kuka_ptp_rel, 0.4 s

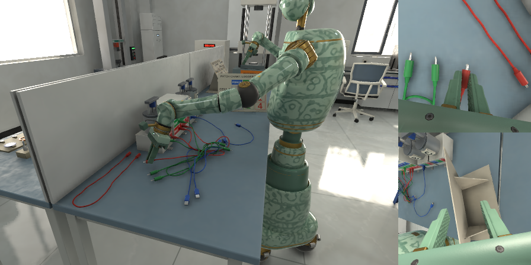R joints -15 68 51 106 -111 121 141, 353 -458 314, 35 55 -75, 26 -83 -49, 50. L joints 57 51 -55 49 72 -69 62, 568 596 40, 31 29 -91, 71 -71 1, 11. Torso joints 385. Base. Camera 148 1287 499, 27 -87 -40, -95 -30 1

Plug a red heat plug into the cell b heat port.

R: PTP_REL {A1 0.02, A2 0.02, A3 -0.05, A4 -0.05, A5 0.02, A6 -0.03, A7 -0.01}
L: PTP_REL {A1 -8.49, A2 13.08, A3 -0.22, A4 29.56, A5 0.70, A6 -4.67, A7 15.46}
L: GRIP(0.0)
